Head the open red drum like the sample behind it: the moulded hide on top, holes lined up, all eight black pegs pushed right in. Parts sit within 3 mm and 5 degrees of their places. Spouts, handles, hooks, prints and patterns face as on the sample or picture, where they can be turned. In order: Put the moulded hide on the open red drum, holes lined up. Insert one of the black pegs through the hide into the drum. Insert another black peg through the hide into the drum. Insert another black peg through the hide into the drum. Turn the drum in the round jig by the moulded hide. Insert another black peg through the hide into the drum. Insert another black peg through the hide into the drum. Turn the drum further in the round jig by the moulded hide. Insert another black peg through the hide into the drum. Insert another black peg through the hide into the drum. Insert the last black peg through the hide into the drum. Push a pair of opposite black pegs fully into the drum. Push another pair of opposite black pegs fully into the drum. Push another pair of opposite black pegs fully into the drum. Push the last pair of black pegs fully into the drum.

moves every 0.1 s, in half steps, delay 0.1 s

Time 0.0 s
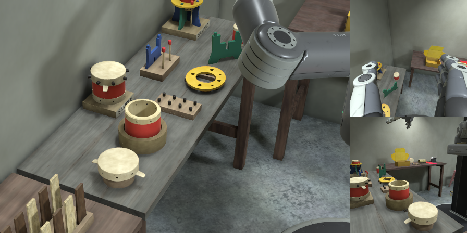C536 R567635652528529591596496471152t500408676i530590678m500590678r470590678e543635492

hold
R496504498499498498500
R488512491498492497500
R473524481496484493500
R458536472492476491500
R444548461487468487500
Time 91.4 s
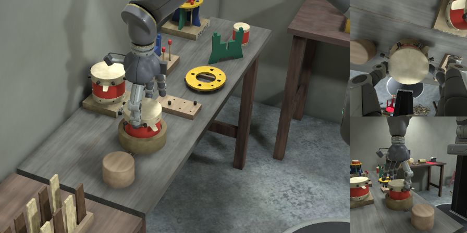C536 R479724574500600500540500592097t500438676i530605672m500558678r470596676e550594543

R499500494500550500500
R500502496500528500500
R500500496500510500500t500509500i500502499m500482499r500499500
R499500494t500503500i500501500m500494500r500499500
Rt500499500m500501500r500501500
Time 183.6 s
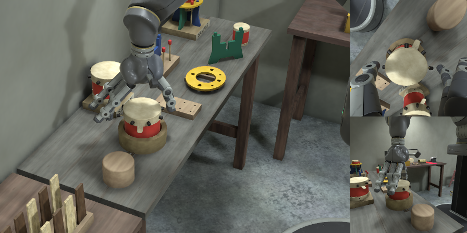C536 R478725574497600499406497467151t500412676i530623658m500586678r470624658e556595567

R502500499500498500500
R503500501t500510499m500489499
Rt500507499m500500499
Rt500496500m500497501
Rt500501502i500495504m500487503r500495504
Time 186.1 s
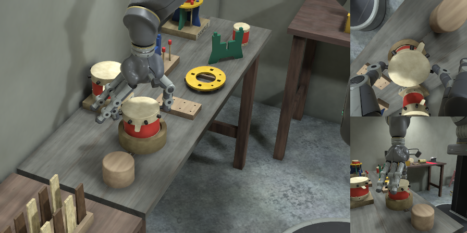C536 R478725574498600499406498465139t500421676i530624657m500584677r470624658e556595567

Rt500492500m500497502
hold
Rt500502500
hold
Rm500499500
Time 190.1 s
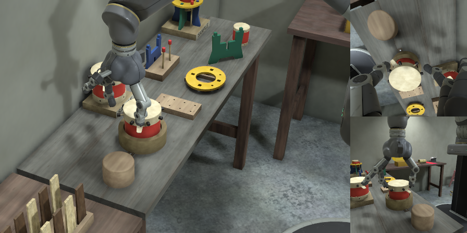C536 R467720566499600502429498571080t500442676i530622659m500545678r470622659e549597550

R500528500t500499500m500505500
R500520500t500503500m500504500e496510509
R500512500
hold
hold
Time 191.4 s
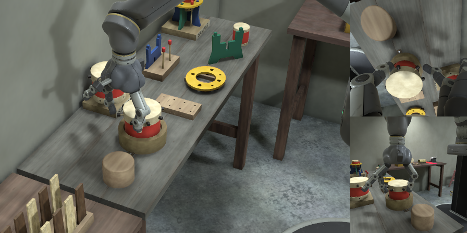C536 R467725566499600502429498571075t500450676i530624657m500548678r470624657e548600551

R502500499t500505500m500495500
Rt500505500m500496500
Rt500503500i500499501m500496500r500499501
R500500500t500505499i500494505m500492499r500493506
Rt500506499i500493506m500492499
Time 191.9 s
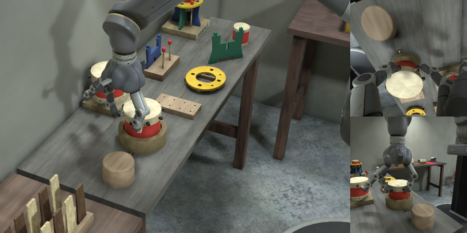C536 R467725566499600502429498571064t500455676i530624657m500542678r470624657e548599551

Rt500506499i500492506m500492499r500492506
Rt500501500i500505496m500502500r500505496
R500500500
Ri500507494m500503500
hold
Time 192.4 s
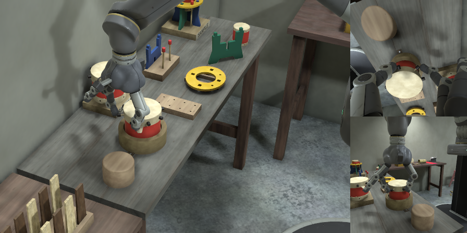C536 R467725566499600502429498571061t500457676i530624658m500541678r470624658e548599551

Rt500502500i500499500m500497500
R502500499t500505500i500494505m500492499r500496503
Ri500493506m500491499r500492506
Ri500492506r500492507
Rt500501500i500505496m500499500r500504497
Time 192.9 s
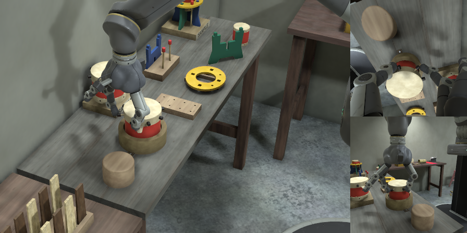C536 R468725566499600502429498571058t500458676i530619662m500540678r470619661e548599551

hold
hold
R502500499t500503499i500501499m500495499r500502498
Rt500505499i500494505m500491498r500497502
Ri500493506r500493506
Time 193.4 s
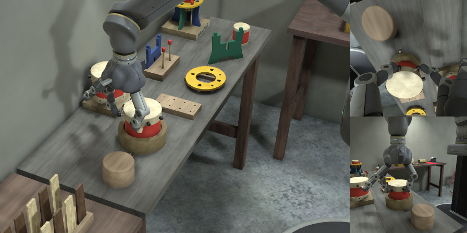C536 R468725566499600502429498570058t500459676i530624658m500540678r470623659e548599551

Ri500492506m500491499r500493506
R502500499i500492506r500495504
Ri500492506r500496503
Ri500492505
Ri500492505r500497502
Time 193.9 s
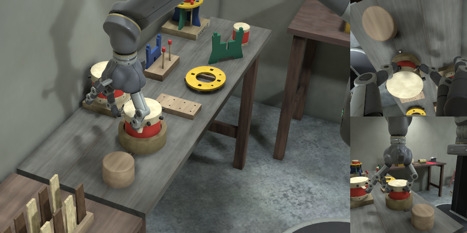C536 R468725566499600502429498570057t500459675i530612667m500539678r470613667e548599551

Rt500503500i500495503m500494499r500499501
Rt500501500i500502499m500498500r500501500
R500498500t500499500i500505497m500501500
Rt500497500i500505497m500502500r500501499
Rt500496500m500503500
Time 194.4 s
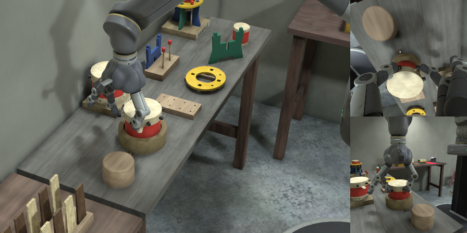C536 R468725565499600502429498570059t500459676i530610668m500541678r470612668e548599551

Rt500495500m500504500
Rt500491500i500507495m500508500r500506495
Rt500492500i500510493r500510492
Ri500510492r500509493
Ri500507494r500509493
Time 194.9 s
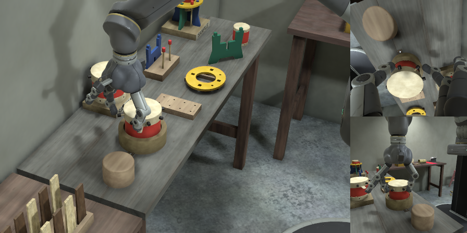C536 R468725566499600502429498571075t500450676i530618662m500548678r470611668e548599551

Ri500504496r500513489
Rt500505500i500503497m500496500r500511491
R500502500m500495500r500509492
hold
Rt500505500m500495500
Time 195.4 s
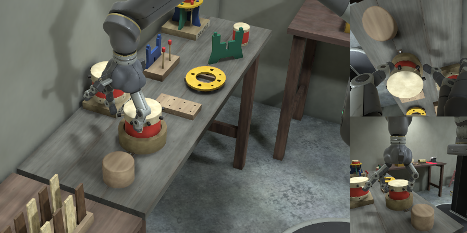C536 R468725565499600502429498571071t500452676i530624657m500546678r470622659e548599551

Rt500502500i500499501r500502498
Rt500505500i500495504m500492499r500499500
R500502500t500505500i500501500m500495500r500504496
Rm500496500
Rt500501500i500502499m500497500r500506494
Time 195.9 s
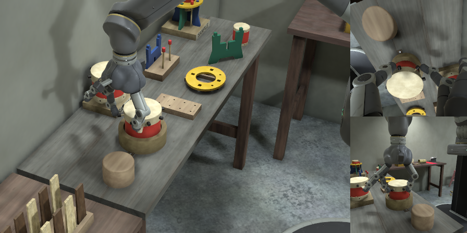C536 R468725565499600502429498571060t500457676i530623658m500540678r470618663e548599551

Rt500503500i500494505m500493499r500502498
Ri500493506r500498502
Rt500505499i500490508m500491498r500496503
Rt500505499i500494504r500496503
Rt500505499i500497502m500492499r500496503
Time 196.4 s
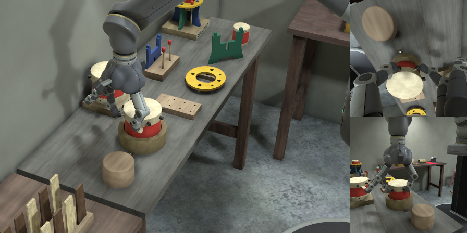C536 R468725565499600502429498570057t500458676i530613667m500539678r470615665e548599551

Rr500495504
Rt500505500i500502498m500491499r500495503
Rt500506499i500502499r500497502
Ri500502499r500498501
Rt500506499i500502498m500490498
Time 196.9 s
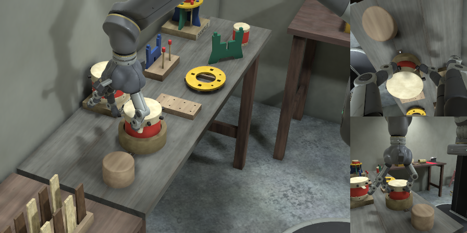C536 R468725565499600502429498570057t500458676i530606671m500538678r470606671e548599551

Ri500501499r500502498
hold
Ri500495503
Rr500505497
hold
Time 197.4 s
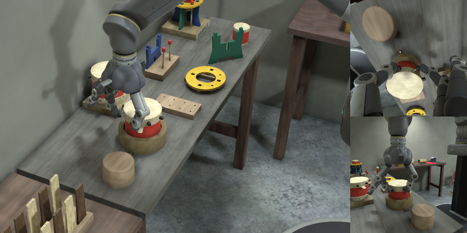C536 R468725565499600502429498570056t500459676i530606671m500538678r470602674e548599551

Rt500506499i500497502m500489498
Rt500507499i500498501
Rt500501500i500516489m500499500r500514489
Ri500518487
Rt500502500
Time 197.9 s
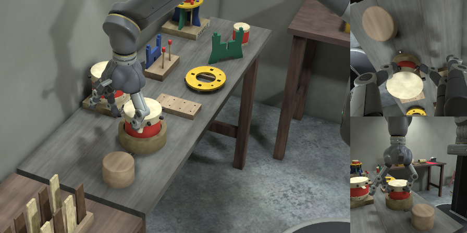C536 R468725565499600502429498570057t500459676i530609669m500539678r470611668e548599551

Ri500511491r500508493
Ri500507494
Rr500506495
Rt500503501
Rm500497500
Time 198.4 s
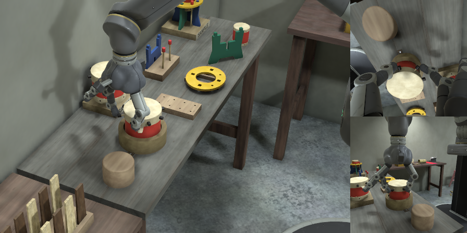C536 R468725565499600502429498570057t500459676i530624657m500539678r470616664e548599551

Rr500505496
Rt500503500r500505496
Rm500496500r500505496
Rt500503499r500505496
Rm500495499
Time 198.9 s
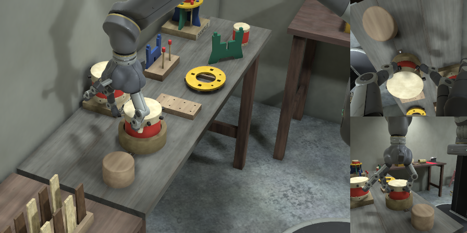C536 R468725565499600502429498570057t500459677i530625657m500540679r470622659e548599551

hold
Rt500504499
Rm500495499r500502498
hold
Rm500494499
hold
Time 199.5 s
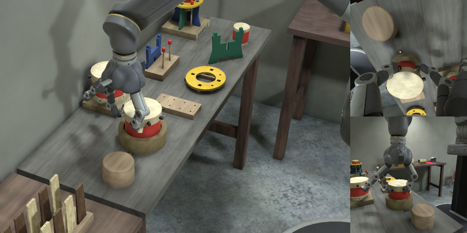C536 R468725565499600502429498571056t500459676i530625657m500539678r470623659e548599551

hold
Rm500494499
Rr500503497
Rt500504499m500493499
hold
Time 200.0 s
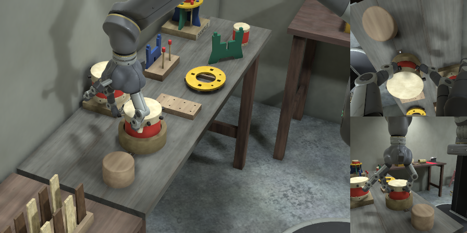C536 R468725565499600502429498570056t500460676i530625657m500539678r470623659e548599551

hold
hold
hold
hold
Rm500493499
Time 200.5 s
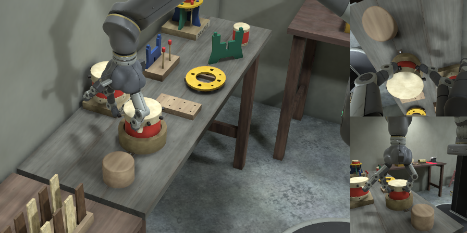C536 R468725565499600502429498570055t500460676i530625657m500538678r470622659e548599551

hold
Rt500504500
hold
hold
R501500502t500495500m500503499
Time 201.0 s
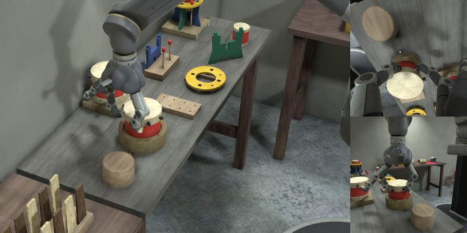C536 R468725565499600502429498570054t500460676i530625657m500538678r470622659e548599551

R501498502t500492500m500506499
Rt500490500m500508500
Rm500508500
Rt500496500
Rm500503500
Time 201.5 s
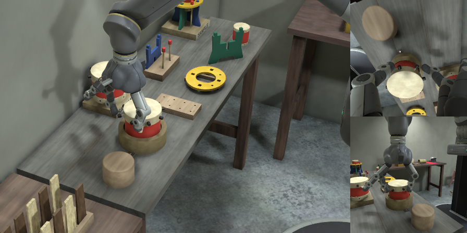C536 R468725566499600502429498571072t500451676i530625657m500546678r470622659e548599551

hold
hold
R500492500t500492500m500508501
R500484500t500483500m500517501
R502474499t500477500m500524500
R502468499t500472500m500527500
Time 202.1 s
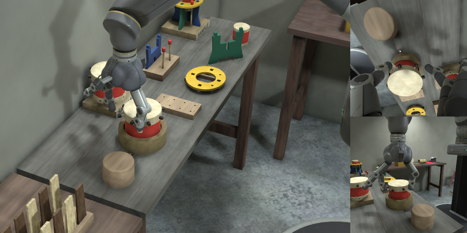C536 R468722566499600502429498570100t500438676i530625657m500561679r470622659e550597550

R500472500500498500500t500476500m500524499
R501482502500494500500t500484500
R505492504500484500500t500491499
R509496507500476500500t500494499
R512498509500468500500
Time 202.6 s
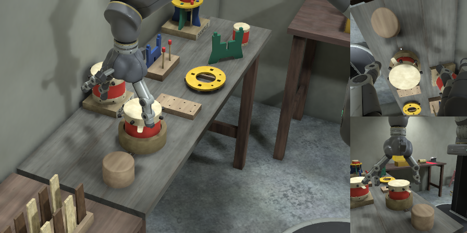C536 R469717566498600502422497562147t500415676i530625657m500585678r470622659e552594552

R513498511500460500500t500498500
R514500512499456498500
R513498511499456498500
R513498511500458500500
R514498512500458500500
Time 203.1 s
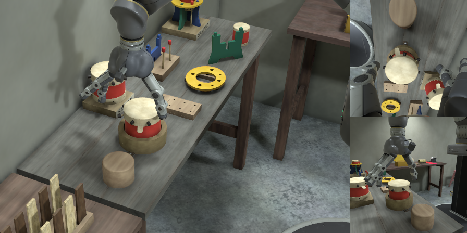C536 R473717570498600501403498525149t500412676i530625657m500585678r470622659e555592557

R515498510500458500500
R514498512500458500500
R513498511500458500500
R513500511500460500500
R512500509499466498500
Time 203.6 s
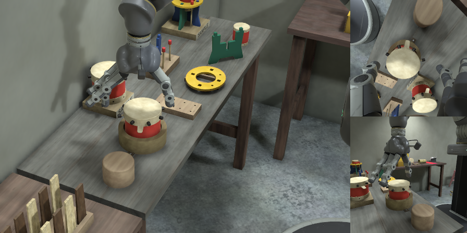C536 R476717573497600500401497485149t500412676i530625657m500585678r470622659e558590563

R510498506499472498500
R506500506500482500500
R504502502500492500500
R501508502500498500500
R500516500
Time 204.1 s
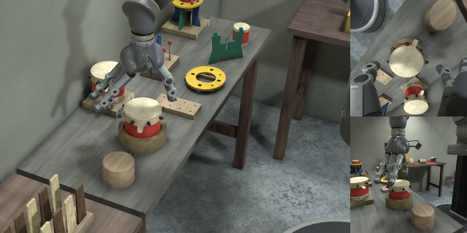C536 R478717574498600500405498469149t500412676i530625657m500585678r470622659e559591565

R500522500
R500526500
R500526500
R500522500
R500516500
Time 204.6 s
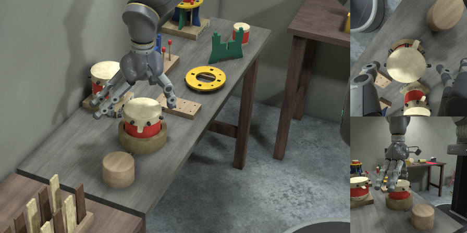C536 R478724574498600499405498470149t500412676i530625657m500585678r470622659e557594566

R500510500
R500504500
hold
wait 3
R501500502500498500500
R501500502500496500500t500504500m500496500r500502498
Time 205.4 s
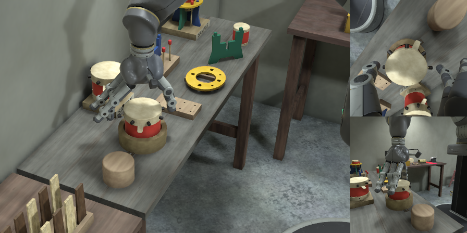C536 R478725574498600500405498470149t500412676i530625657m500585678r470622659e556595566

R503500501t500503500i500499501m500496501
Rt500507502i500495504m500489503r500499500
Rt500501500i500501500m500499500r500503497
Rt500504501i500498502m500492501r500502498
Rt500500499i500503498m500503498r500506495
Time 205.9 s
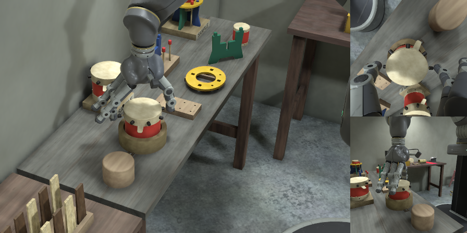C536 R478725574498600499405498468137t500417677i530622659m500578680r470619662e556594566

Rt500502500i500501500m500497500r500504496
Rt500507501i500496503m500489502r500501499
Rt500499499i500501499m500503499r500504496
Ri500502498r500503497
Rm500507498r500505496
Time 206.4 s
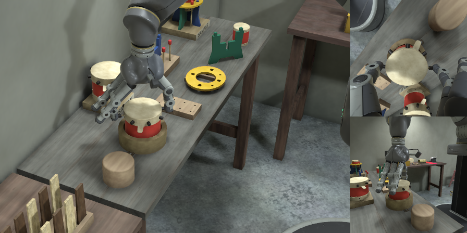C536 R478725574498600499405498468132t500421677i530622659m500576679r470620661e556594566

Rr500505496
R500500500500498500500m500501500
R500498500t500505500m500496500
Rt500513500m500487500
hold
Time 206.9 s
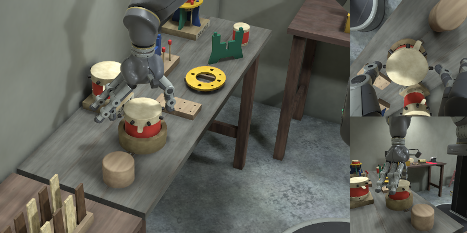C536 R478725574498600499406498467136t500420676i530625657m500579678r470624657e557594566

Rt500507500m500495500
Rt500499501i500499501m500493502r500499501
Rt500505503i500493506m500482504r500496504
Rt500513503m500471503r500493506
Rt500518503i500492506m500470502r500492507
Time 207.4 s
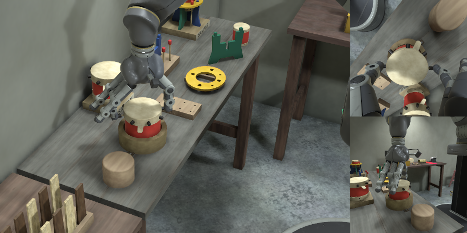C536 R478725574498600500406498467127t500423676i530622659m500573678r470623659e557594566

Rt500520502i500492506m500469501r500492506
Rt500520502i500492506r500492506
Ri500492505r500492506
Rt500518502i500492505m500470501r500492505
R501502502t500519502i500492505m500469501r500493505
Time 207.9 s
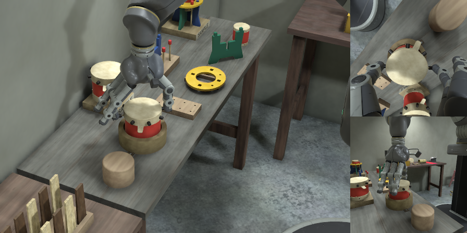C536 R478725574498600500406498467125t500424677i530610668m500573678r470611668e556594566

R501504502t500523502i500492505m500463500r500497502
Ri500492505m500462500r500496502
R500502500i500492504r500501499
hold
Rm500462500
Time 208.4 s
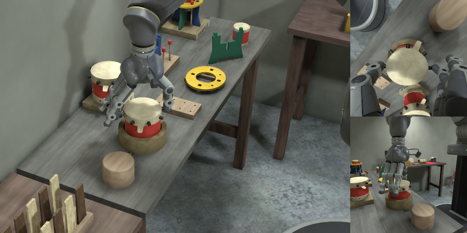C536 R478725574498600500406498467124t500425677i530598675m500572678r470601674e556594566

Ri500497501
hold
R501500502t500523502
Rt500517502i500496501m500472501r500503498
R500502500t500521502i500498501m500466500r500504497
Rt500522502i500499500m500464500
Ri500502500r500505497
R500500500r500506496
hold
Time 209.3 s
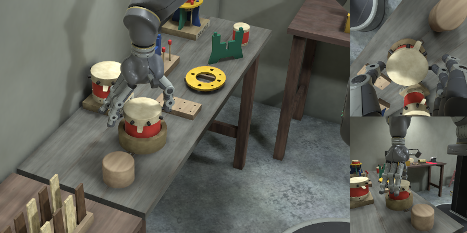C536 R478725574498600499406498467122t500425676i530594677m500571678r470603674e557594566

hold
R501500502t500520502i500497501m500468501r500502498
R503500501i500498500r500504498
Rt500522502i500499500m500465500r500505497
Ri500501499m500464500
Rt500522502i500502499r500505497
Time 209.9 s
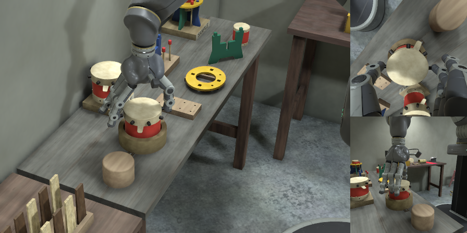C536 R478725574498600499406498467122t500426677i530592677m500571678r470604673e557594566

hold
hold
R501502502t500519502i500499501m500468501
Rt500525502i500500501m500459499
Rt500528501i500501500m500455498
Rt500529501m500454497
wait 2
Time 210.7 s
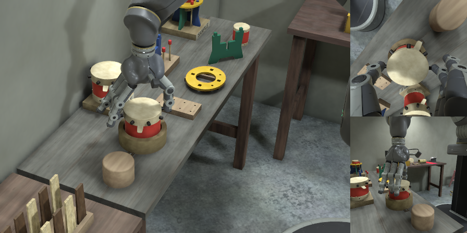C536 R479725574498600499406498467120t500427677i530594677m500570678r470607671e557594566

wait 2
Rt500525501i500496501m500459498r500498501
Rt500524501i500497501m500460499r500499501
R501502502t500527501i500499500m500456498
Ri500502499m500456498r500499500
Rt500527501r500500499
Rr500499500
Ri500501500r500496502
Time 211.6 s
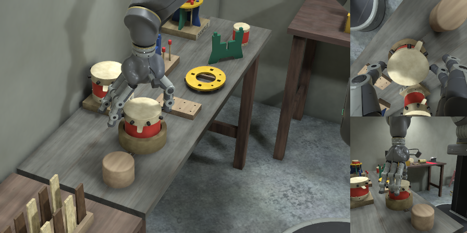C536 R479725574498600499406498467117t500428677i530593677m500568678r470605672e557594566

Rt500527501r500493503
Rt500526501i500499501m500458498r500493504
Rt500522501i500497501m500463499r500493503
R500504500t500526501i500498500m500458498r500494502
R500502500i500500499m500457497r500497501
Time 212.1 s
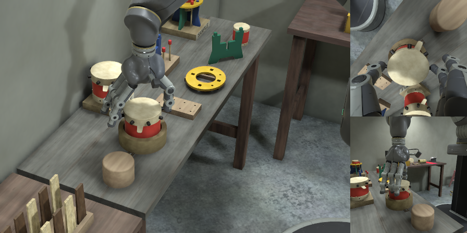C536 R479725574498600499406498467117t500428677i530592677m500568679r470595676e557594566

Rt500527501i500502499m500456497r500499500
hold
hold
Ri500501500
hold
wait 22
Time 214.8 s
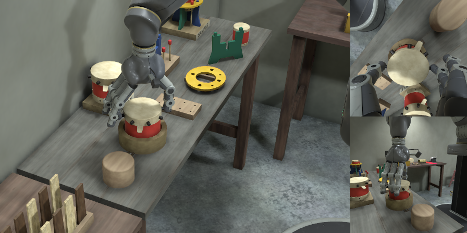C536 R479725574498600499406498467117t500428677i530595676m500568678r470594676e557594566

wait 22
R501502502t500523501m500463499
Rt500509501m500484501
Rt500499500m500501500
Rt500498500m500502500
Rt500497500m500503500
R500502500t500496501m500503501
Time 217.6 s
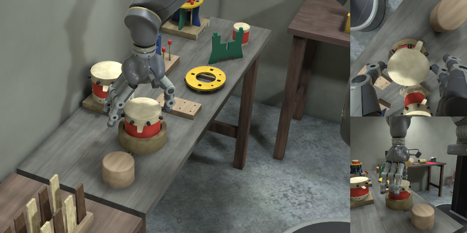C536 R479726574498600499406498467122t500426676i530595676m500571678r470594676e557594567

Rt500488501i500512494m500514500r500513494
Rt500488500i500517491m500514500r500517491
Rt500491499i500517490r500517491
Ri500516489r500516489
Rt500498499i500514489r500514489
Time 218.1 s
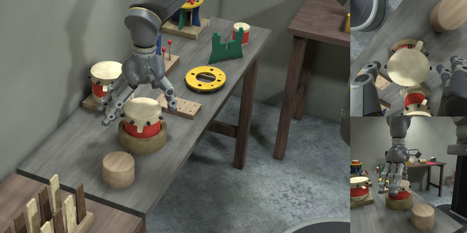C536 R479726574498600499406498467149t500414677i530612666m500586678r470613667e557594567

Ri500511491r500511491
Ri500507494r500507494
R500496500i500504497
R500488500
R500478500r500501499
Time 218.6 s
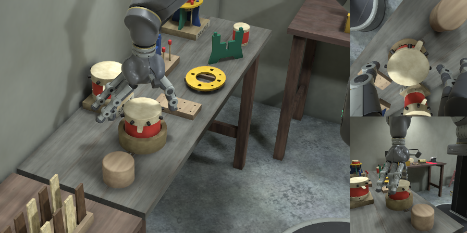C536 R479724574498600499406498467151t500412676i530625657m500586678r470624658e557594566

R500468500
R500458500
R502452499
R508452498501500506500
R514452496503500512500
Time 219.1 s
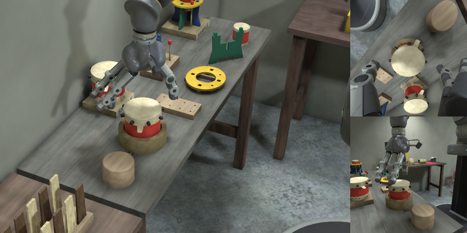C536 R479713574496600500406496467151t500412676i530625657m500586678r470624657e563587565

R524454493506500518500
R530462492506500522500
R533470490508500525500
R536476490509500527500
R533482490508500525500
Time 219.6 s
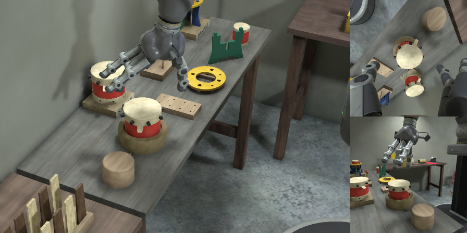C536 R487703572474596506409477466151t500412676i530625657m500586678r470624657e579571559

R527486491506500522500
R518490494504500514500
R510494497502500508500
R503498498
R502500499
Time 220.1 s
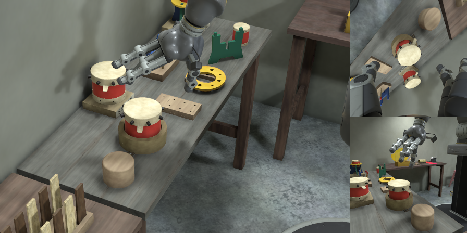C536 R491701571462592509412467466151t500412676i530625657m500586678r470624657e586566555

hold
hold
hold
hold
hold
